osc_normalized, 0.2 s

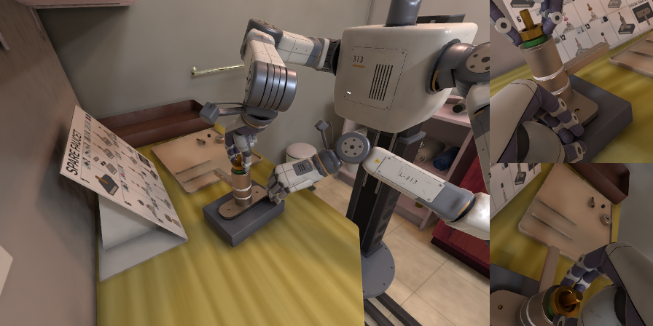R 573 1 1024, 0 1 -100, -4 -100 -1, 26, tips 15 26 124, 24 67 125, 6 65 125, -10 43 56, -22 42 51. L 481 20 912, 15 -43 -89, -94 21 -26, 5, tips 15 -37 124, 21 -57 125, 4 -57 126, -13 -58 122, -28 -59 109. Base. Camera 781 407 1314, -40 -74 -54, -86 51 -6

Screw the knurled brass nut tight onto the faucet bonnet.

[0.000, -0.001, 0.008, -0.008, -0.006, -0.230, 0.78, 0.000, 0.000, 0.000, 0.000, 0.000, 0.000, 0.000, 0.000, 0.000, 0.000, 0.000, 0.000, 0.000, 0.000, 0.000, 0.000, 0.000, 0.000, 0.000, 0.000, 0.000, 0.90, 0.000, 0.000, 0.000, 0.000, 0.000, 0.000, 0.000, 0.000, 0.000, 0.000, 0.000, 0.000, 0.000, 0.000, 0.000, 0.000, 0.000, 0.000]
